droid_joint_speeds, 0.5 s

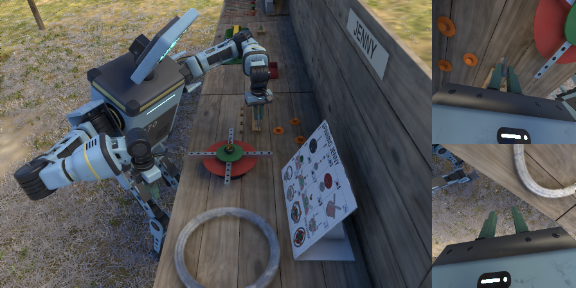R joints 138 69 -95 122 -75 99 -22, 402 -327 1047, 0 -1 -100, 97 -25 0, 34. L joints 142 56 -111 112 104 -86 8, 461 284 1005, 0 0 -100, -71 -71 1, 13. Torso joints 413. Base. Camera 1047 -766 1811, -49 61 -62, 82 57 -8

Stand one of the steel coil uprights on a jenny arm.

[0.01, 0.00, 0.00, 0.00, 0.00, 0.01, 0.00, 0.69, -0.09, -0.80, 0.13, -0.74, 0.20, -0.01, 0.05, 1.00, -0.002, 0.000, 0.000, 0.000]
